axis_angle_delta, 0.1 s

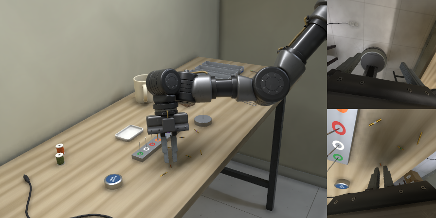R 596 -532 29, 26 27 -93, -72 70 0, 12. L 510 -53 223, 0 0 -100, 0 -100 0, 110. Camera 1218 -20 562, -69 -58 -43, -63 78 -5

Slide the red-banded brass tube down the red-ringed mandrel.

right position: 0.2 0.0 -0.3; rotation: 0.01 0.01 1.00 1.0
left position: 0.0 0.0 0.0
